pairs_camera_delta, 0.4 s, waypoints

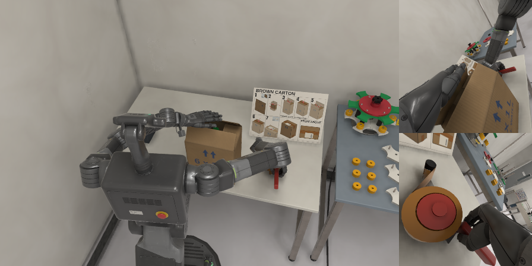R 421 215 1740, 9 82 56, 100 -10 -2, 16, tips 18 30 124, 20 62 125, 4 59 125, -12 55 121, -28 58 109. L 23 -7 1541, 35 54 76, -85 53 1, 30, tips 56 -104 74, 27 -143 97, 4 -154 102, -18 -145 97, -40 -123 85. Base. Camera 2228, -7 -68 -73

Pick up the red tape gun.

R: position x=+5 y=-22 z=-29 rotation rx=-11.6 ry=-9.1 rz=-10.4 grip=-15 thumb thumb_x=-1 thumb_y=+30 thumb_z=-12 index index_x=+0 index_y=-17 index_z=-6 middle middle_x=+0 middle_y=-8 middle_z=-3 ring ring_x=+0 ring_y=-1 ring_z=+0 little little_x=+0 little_y=+0 little_z=+0 | L: position x=+0 y=+0 z=+0 grip=-1 thumb thumb_x=-1 thumb_y=+0 thumb_z=+0 index index_x=+0 index_y=+0 index_z=+0 middle middle_x=+0 middle_y=+0 middle_z=+0 ring ring_x=+0 ring_y=+0 ring_z=+0 little little_x=+1 little_y=+0 little_z=+0 | base forward=+0 left=+0 turn_left=+0.0
